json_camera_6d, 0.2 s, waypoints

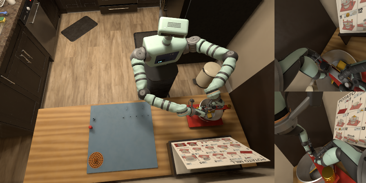R 486 118 1033, 70 -37 61, 65 68 -33, 0, tips 12 30 105, 13 48 105, 5 37 62. L 548 106 1028, 1 43 90, -97 -20 10, 32, tips 12 -17 104, 18 -62 105, 3 -62 105. Base. Camera 1207, -1 -43 -90
{"right": {"position": [0.486, 0.118, 1.033], "rotation": [0.297, -0.630, -0.718, 0.652, 0.683, -0.329], "gripper": 0.000, "thumb": [0.012, 0.030, 0.105], "index": [0.013, 0.048, 0.105], "middle": [0.005, 0.037, 0.062]}, "left": {"position": [0.548, 0.106, 1.028], "rotation": [-0.222, 0.882, -0.415, -0.975, -0.197, 0.104], "gripper": 0.032, "thumb": [0.012, -0.017, 0.104], "index": [0.018, -0.062, 0.105], "middle": [0.003, -0.062, 0.105]}, "base": [0.000, 0.000, 0.000]}

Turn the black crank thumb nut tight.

{"right": {"position": [0.486, 0.119, 1.033], "rotation": [0.297, -0.629, -0.718, 0.652, 0.683, -0.329], "gripper": 0.000, "thumb": [0.012, 0.030, 0.105], "index": [0.014, 0.048, 0.105], "middle": [0.005, 0.037, 0.062]}, "left": {"position": [0.548, 0.106, 1.027], "rotation": [-0.222, 0.882, -0.415, -0.975, -0.197, 0.103], "gripper": 0.031, "thumb": [0.013, -0.019, 0.104], "index": [0.018, -0.060, 0.105], "middle": [0.003, -0.060, 0.105]}, "base": [0.000, 0.000, 0.000]}
